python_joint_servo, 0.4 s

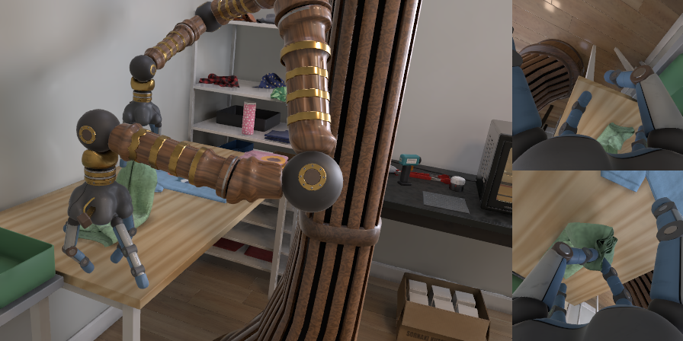R joints 49 76 -122 115 62 -68 -95, 526 -189 972, 0 0 -100, -99 17 0, 1, tips 0 -12 174, 116 0 177, 0 8 172, -116 0 177. L joints -59 -33 59 120 29 -100 -117, 408 402 919, 0 0 -100, 59 81 -1, 40, tips 0 30 179, 145 0 158, 0 -30 179, -146 0 157. Torso joints 577. Base. Camera 54 1207 1427, 6 -95 -32, -99 -9 9
right.servo_j([0.856, 1.334, -2.131, 1.999, 1.086, -1.189, -1.661])
right.gripper.move(0.001)
right.move_thumb(0.000, -0.012, 0.174)
right.move_index(0.116, 0.000, 0.177)
right.move_middle(0.000, 0.008, 0.172)
right.move_ring(-0.116, 0.000, 0.177)
left.servo_j([-1.034, -0.574, 1.038, 2.086, 0.499, -1.745, -2.035])
left.gripper.move(0.040)
left.move_thumb(0.000, 0.030, 0.179)
left.move_index(0.145, 0.000, 0.158)
left.move_middle(0.000, -0.030, 0.179)
left.move_ring(-0.146, 0.000, 0.157)
torso.move(0.577)
base.move(0.000, 0.000, 0.000)

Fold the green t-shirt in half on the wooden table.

right.servo_j([0.797, 1.321, -2.096, 1.988, 1.098, -1.219, -1.624])
right.gripper.move(0.000)
right.move_thumb(0.000, 0.001, 0.166)
right.move_middle(0.000, -0.011, 0.159)
left.gripper.move(0.039)
left.move_index(0.146, 0.000, 0.158)
left.move_middle(0.000, -0.030, 0.178)
left.move_ring(-0.146, 0.000, 0.158)
